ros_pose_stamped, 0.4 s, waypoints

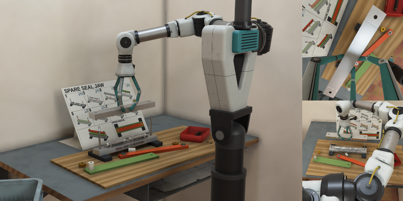R 579 -109 203, 1 0 -100, -98 18 -1, 42, tips 0 -38 199, 19 13 197, -18 13 198. Base. Camera -738 1331 674, 62 -76 -22, -78 -63 0
pose: {position: {x: 0.5787, y: -0.1093, z: 0.2026}, orientation: {x: -0.641, y: 0.767, z: -0.003, w: 0.003}}
gripper: {position: 0.0425}
thumb: {thumb_x: 0.0000, thumb_y: -0.0381, thumb_z: 0.1990}
index: {index_x: 0.0187, index_y: 0.0127, index_z: 0.1975}
middle: {middle_x: -0.0182, middle_y: 0.0128, middle_z: 0.1980}
base: {forward: 0.0000, left: 0.0000, turn_left: 0.000}

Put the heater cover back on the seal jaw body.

pose: {position: {x: 0.5643, y: -0.1112, z: 0.1454}, orientation: {x: -0.653, y: 0.757, z: 0.007, w: 0.004}}
gripper: {position: 0.0270}
thumb: {thumb_x: 0.0000, thumb_y: -0.0121, thumb_z: 0.1925}
index: {index_x: 0.0166, index_y: -0.0038, index_z: 0.1944}
middle: {middle_x: -0.0158, middle_y: -0.0046, middle_z: 0.1947}
base: {forward: -0.0001, left: 0.0000, turn_left: 0.000}
